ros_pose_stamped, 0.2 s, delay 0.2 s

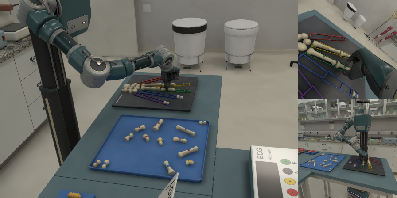R 432 214 41, -1 1 -100, -17 98 1, 9, tips 15 31 125, 16 65 125, 6 45 64, -10 42 57, -22 41 52. Base. Camera 1037 -984 687, -45 76 -47, 87 48 -6
pose: {position: {x: 0.4321, y: 0.2141, z: 0.0405}, orientation: {x: 0.087, y: -0.996, z: -0.004, w: 0.006}}
gripper: {position: 0.0093}
thumb: {thumb_x: 0.0150, thumb_y: 0.0306, thumb_z: 0.1247}
index: {index_x: 0.0156, index_y: 0.0648, index_z: 0.1251}
middle: {middle_x: 0.0061, middle_y: 0.0450, middle_z: 0.0640}
ring: {ring_x: -0.0101, ring_y: 0.0415, ring_z: 0.0569}
little: {little_x: -0.0219, little_y: 0.0411, little_z: 0.0518}
base: {forward: 0.0000, left: 0.0000, turn_left: 0.000}

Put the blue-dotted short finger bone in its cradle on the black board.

pose: {position: {x: 0.4372, y: 0.1567, z: 0.0576}, orientation: {x: 0.012, y: -1.000, z: 0.002, w: 0.004}}
gripper: {position: 0.0119}
thumb: {thumb_x: 0.0150, thumb_y: 0.0265, thumb_z: 0.1247}
index: {index_x: 0.0152, index_y: 0.0662, index_z: 0.1255}
middle: {middle_x: 0.0062, middle_y: 0.0429, middle_z: 0.0727}
ring: {ring_x: -0.0101, ring_y: 0.0406, ring_z: 0.0625}
little: {little_x: -0.0210, little_y: 0.0395, little_z: 0.0585}
base: {forward: 0.0000, left: -0.0001, turn_left: 0.000}
